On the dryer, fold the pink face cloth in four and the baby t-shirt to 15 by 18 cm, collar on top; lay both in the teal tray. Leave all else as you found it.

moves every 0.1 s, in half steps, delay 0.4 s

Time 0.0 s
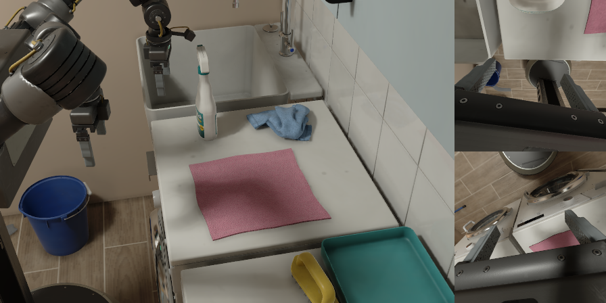C537 R420693505500600500503500600110e433608445 L449706598500600500497500400110e418625649

hold
R509482506500498498500
R522454516500496492500e462454504
R532432524502492489500e444436507
R534426528501492487500
R534428528500492488500
R538428525500492488500e444450518
R538428525501492487500e438446517
R536426525501492487500e445456520
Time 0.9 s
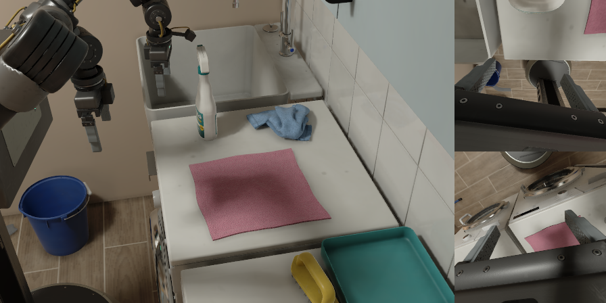C537 R425683508505600501499500600110e426601446 L449706598500600500497500400110e418625649

R534428526501492487500e454466526
R534428528501492487500e443462528
R528446519e450468523
R514474509499498496500
hold
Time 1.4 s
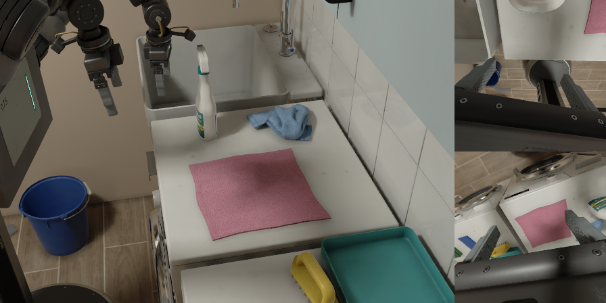C537 R434664515516599502492500600110e413589450 L449706598500600500497500400110e418625649

hold
hold
hold
R498500500502500500460
R498500500500500500460
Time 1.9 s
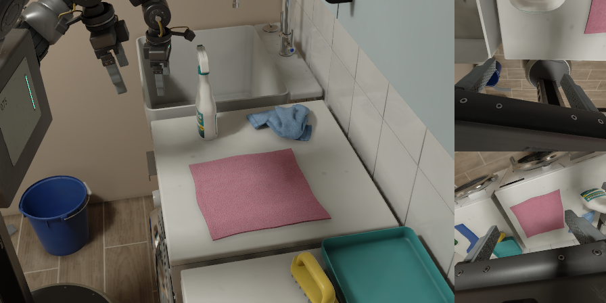C537 R439655518520598502489500599110e404583455 L449706598500600500497500400110e418625649

R500500500500500500460
R500500500500500500460
R500500500500500500460
R500500500500500500471
hold
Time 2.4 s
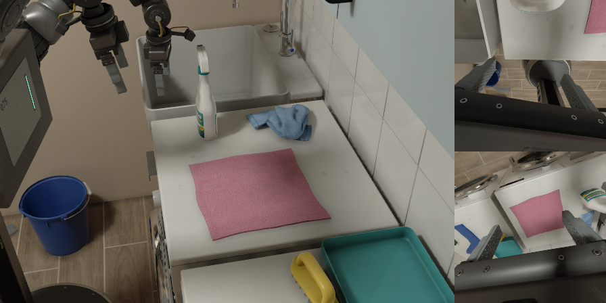C537 R438655518520598502489500599095e404583455 L449706598500600500497500400110e418625649

hold
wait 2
B501500502
B504500512
B510500530
L500500502 B516501548
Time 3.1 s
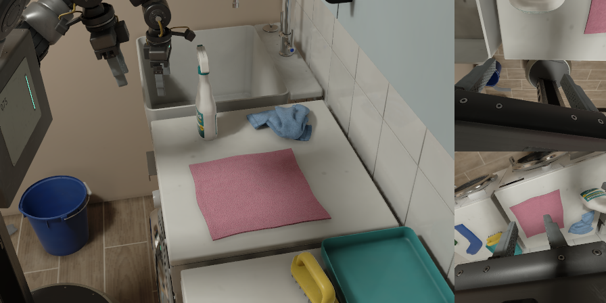C537 R439655518520598502489500599044e404583455 L449706598500600500497500400110e418625649

R503500505 L501502506 B519501558
B519501557
B515501546
B509500529
hold
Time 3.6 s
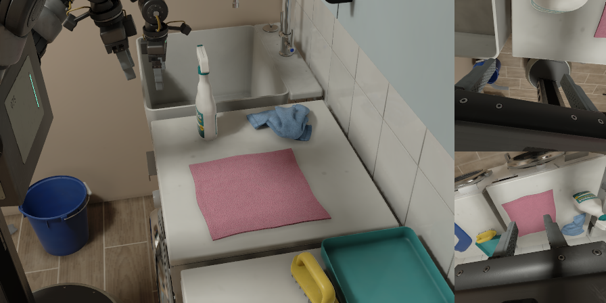C537 R443655527520598505479500598044e413583460 L445705608500600500507500400110e412625655

R496498493 L498496492
R499500494
hold
hold
hold
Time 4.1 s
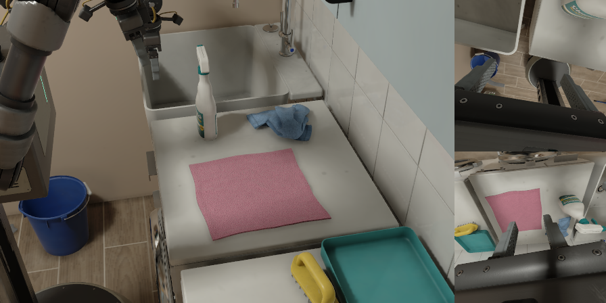C537 R447655540519598506468500595044e427583471 L440706620500600500519500402110e399626664

hold
hold
hold
hold
R511512496500508502500 L499498478500508500497e509482486
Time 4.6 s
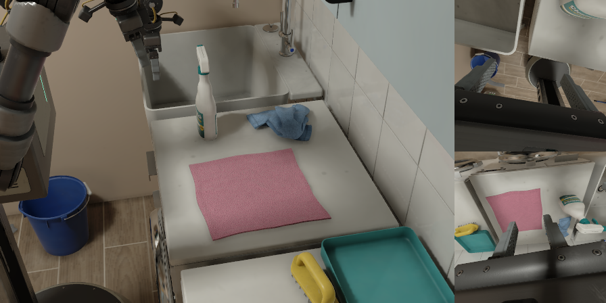C537 R447655539519598507468500595044e426583470 L440706619500600500518500402110e399625663

R524526487500516502500 L500494453500516500491e522466467
R538538478503524504500 L502490428500524500500e533460454
R547544472503530504500 L505488413500528500495
R549548471503532504500 L506490409500530500500
R548550476501532504500 L509494414500530500494
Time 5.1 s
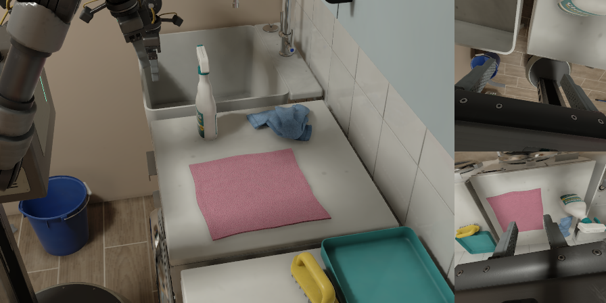C537 R448657539519598506472500596044e427583470 L440705617500600500515500401106e400624662

R547550478501532504500 L508496421498530500500
R548550476503534504500 L509498423498530500496
R548550474503534504500 L511498424498530500500e540484439
R548548474503532504503 L515500425500530500495
R548548474503532504500 L519502425500530500500
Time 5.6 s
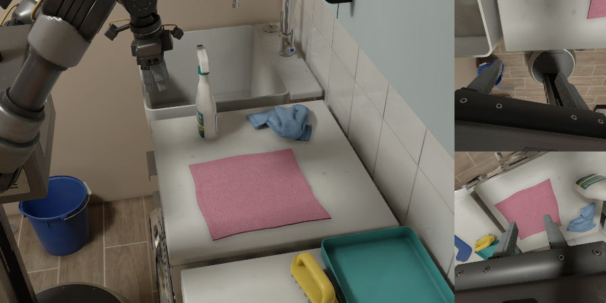C537 R460669532517599503498498600044e437590468 L441703595500600501489501401090e411616649

R548548476502532502500 L523506424500532500496
R548550476501532504500 L531510422498532500500
R548548476501532504500 L536514425498530500496
R548548476503532504500 L541516430500530500500e536506429
R548548476502532502500 L544516436500530498496
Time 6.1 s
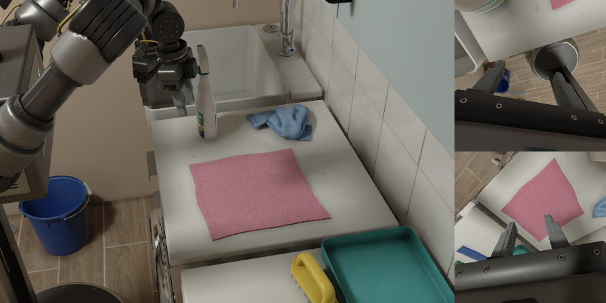C537 R472682526514599501528496596047e448599465 L445703575500600501463500407077e423613632

R546550474503532504500 L548516445500530498500
R546550476503532504500 L548518457500530498496
R547548478503532504500 L552520475500530500500
R549548478500532502500 L554522487500530500496
R548548476501532504500 L558522496500530498500
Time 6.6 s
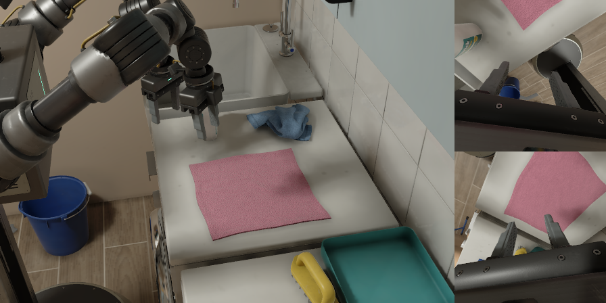C537 R485695519510599499554496584047e457609463 L455707557500600500439500421069e433615613

R546548476503532504500 L565524499500528498497
R546548476503532504500 L569528500500528498500e516520468
R548550476502532502500 L576532501500528500497e517524462
R548550476502532502500 L582534501500528500500e520530457
R548548476503532504503 L586536503500528498496e522538450
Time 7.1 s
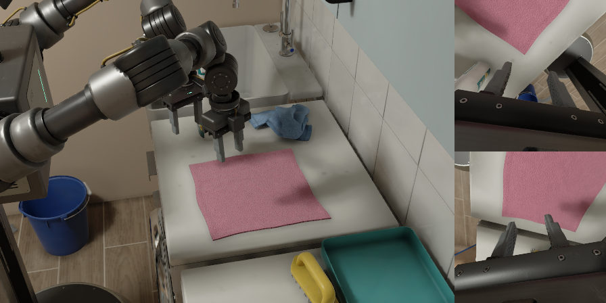C537 R497707513506600498576497565047e464620462 L469713552500600500420500440058e439620603

R548548476503532504500 L591538506500528498500
R547548478503532504500 L591540508500526498500e524564448
R537540482500526502500 L577534509500522498500e523566452
R526528488500518502500 L555526509500516498500e519558461
R513512495500510500500 L530512506e510532478
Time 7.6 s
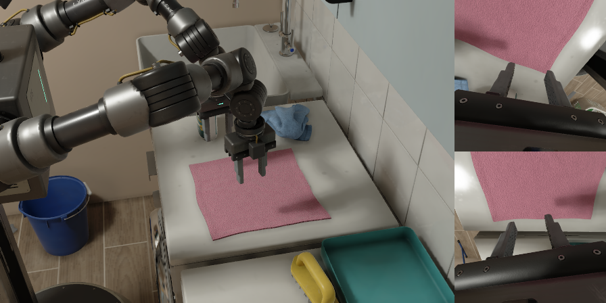C537 R509720506502600499592499540050e469631461 L490721552500600500407500463051e444627592

hold
hold
hold
R500516502 L500516502
R501532504 L499534506500502500500e508528509
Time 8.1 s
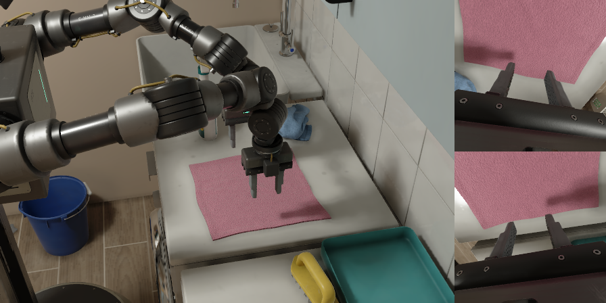C537 R517728503499600500597501523050e472640463 L505728554500600500403500476051e449641581

R502550508 L498550511e511540512
R502558510 L499556513
R500562510502498500500 L499562513
R500560508 L499562513
R501550506 L500550510e506542509
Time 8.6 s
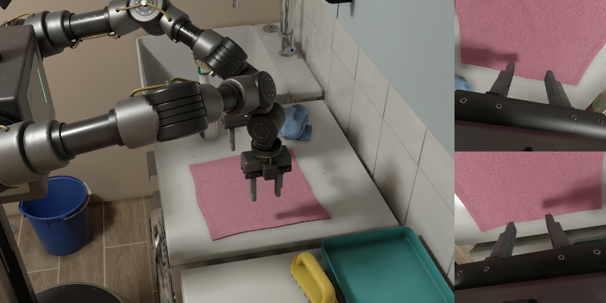C537 R517732503500600500597500523050e473642464 L505732555500600500403500477051e449644582

R501536506500500498500 L500534508e504532507
R499518504 L499518504
R498504502
hold
hold
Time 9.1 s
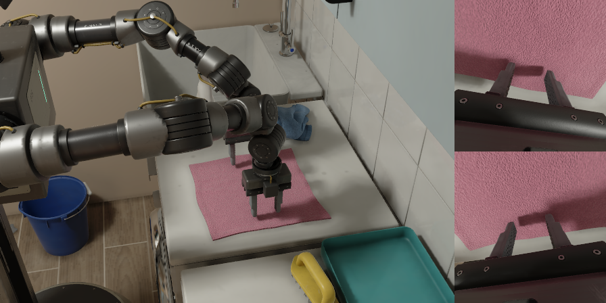C537 R517747505500600500597500524050e475652466 L505747557500600500403500477051e451654584

R500500500
hold
L498502500
R500504500 L498504500
R500506500 L500504500
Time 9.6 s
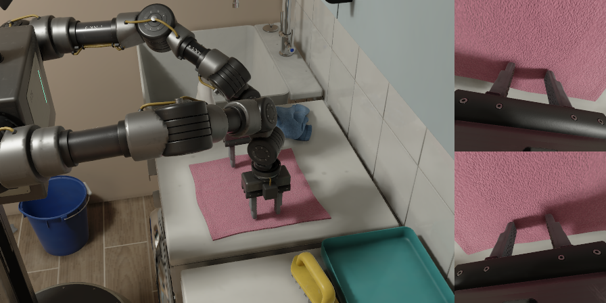C537 R517748506501600500597499524050e475653467 L504748558500600500403500477051e452657585

R500508500 L500506500
R500506500 L500506500
R498506500 L500506500500500500497
R500506500 L500506500
R500506500
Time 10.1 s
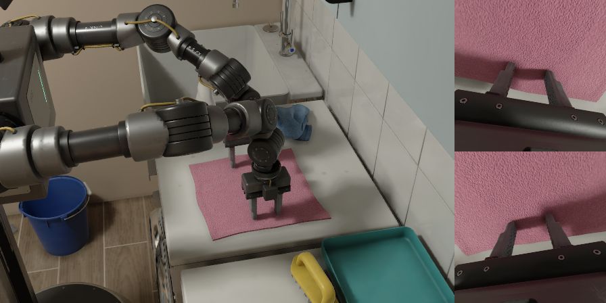C537 R517749506501600500597499524050e475654467 L504749558500600500403500477051e452657585

R500506500500500500490 L500506500500500500494
R500506500500500500490
R500506500500500502490 L500506500
R500506500500500502490
R500508500500500500503
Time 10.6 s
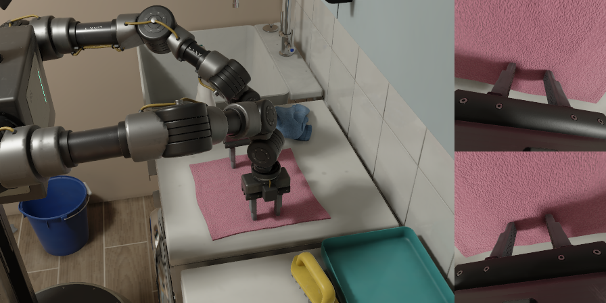C537 R517750506501600500597499524050e475655467 L504749558500600500403500477043e452658585

L500508500
hold
L500506500
R502506500500500502492 L500506500500500500493
hold
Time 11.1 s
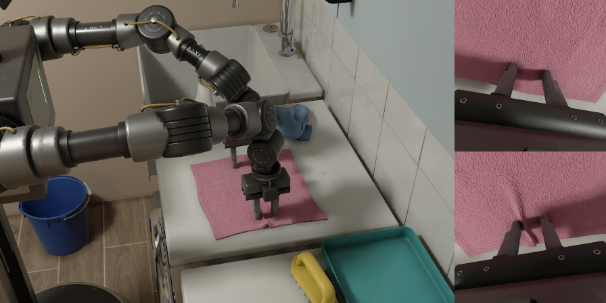C537 R517750506501600500597499524036e475655467 L504749558500600500403500477042e452658585

R500508500
L500508500
hold
L500506502
R500506500500500500494 L500506502502500502494
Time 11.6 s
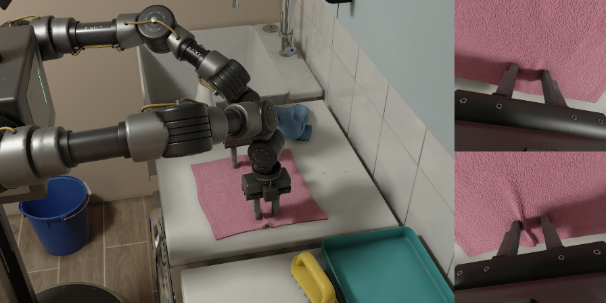C537 R517750506500600501597500524035e475655467 L504750558501600500403500477036e452658585

hold
R500508498 L502508500
hold
R500508500498500500494 L500506500500500500493
hold
L502508502
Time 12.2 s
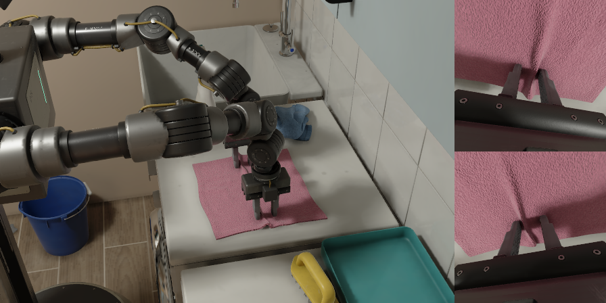C537 R517750506501600501597499524030e475655467 L504749558500600501403500477030e452658584

hold
R502508500500500502493 L500508500500500500494
hold
hold
hold
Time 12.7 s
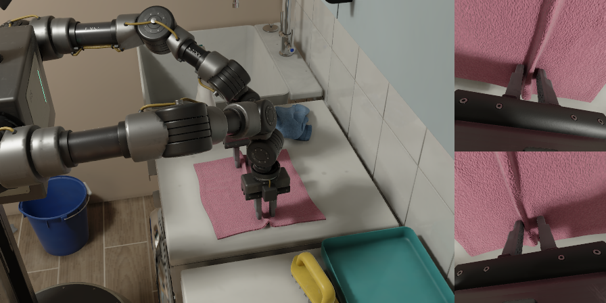C537 R517750506501600500597499524024e475655467 L504750558500600501403500477023e452658584

R500508498500500500493 L502508502500500500494
hold
hold
L500506502
R500508500500500502495 L500506502500500500496
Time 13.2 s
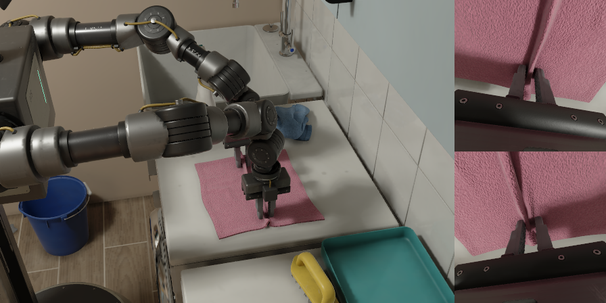C537 R517750506500600500597500524018e475655467 L504750558501600501403501477017e452658584

hold
L502508502
hold
R500508498498500500495
hold
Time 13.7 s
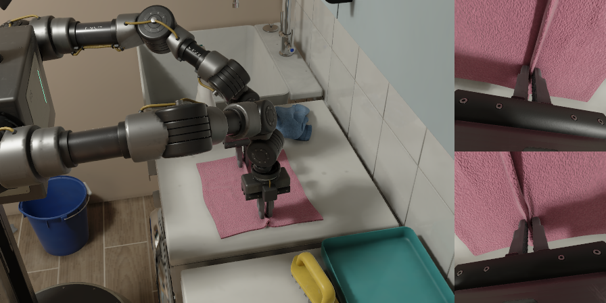C537 R517750506501600501597499524010e475655467 L504749558501600500403501477007e452658585

hold
hold
R500508500
L500506502
hold
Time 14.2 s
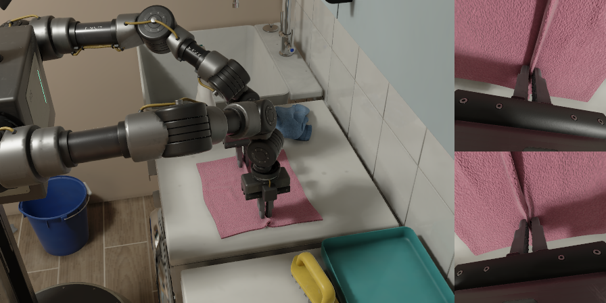C537 R517750506501600500597499524007e475655467 L504749558501600500403501477007e452658585

hold
L502508502
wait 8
L500506502
hold
L502508502
hold
hold
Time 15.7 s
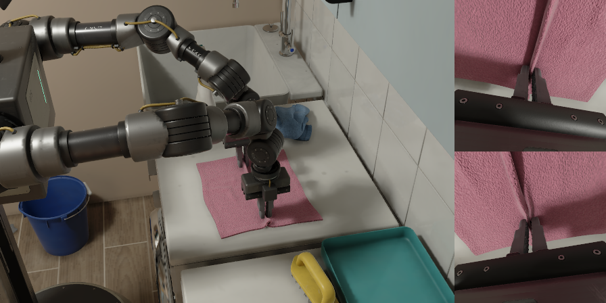C537 R517750506501600500597499524007e475655467 L504749558501600500403501477007e452658585

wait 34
R500494498 L502494502
R502480498 L504480501
R502464500500502502500 L504464501500502502500
R500452500 L504450501
R498446500500504500500 L503444504500502500500
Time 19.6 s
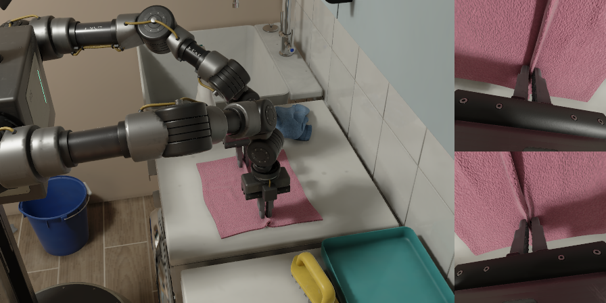C537 R517750506501600500597499524007e475655467 L504749558501600500403501477007e452658585

R498446498 L504446501
R500448500500502500500 L505448503500502500500
R502446500500502500500 L504448501
R502446500500504500500 L504448501500502500500
R500448498 L504448501500502502500
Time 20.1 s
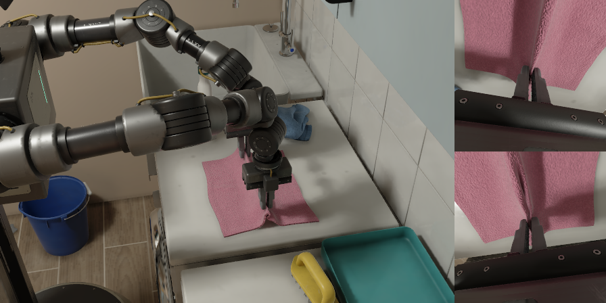C537 R517740506500600500597500522007e474648466 L505740558500600500402500478007e451652584

R500448500500502500500 L505446503500504502500
R500448500500502502500 L504448501
R500448500 L504448501500502500500
R500448500500502500500 L504450501500502500500
R500456500500504500500 L504456501
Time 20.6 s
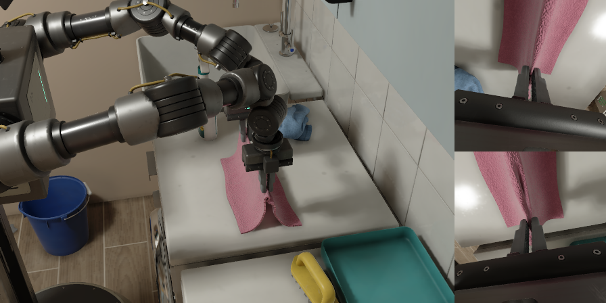C537 R517726506500600500598500520007e472640466 L507726558500600500402500480007e449644582

R500468498 L502470502
R500486498 L500484500
hold
hold
L500500502
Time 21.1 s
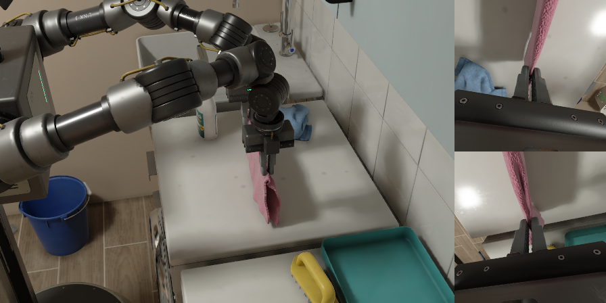C537 R517713506500600501598500518007e469632467 L508713559500600500402500482007e447637577

hold
hold
hold
hold
hold
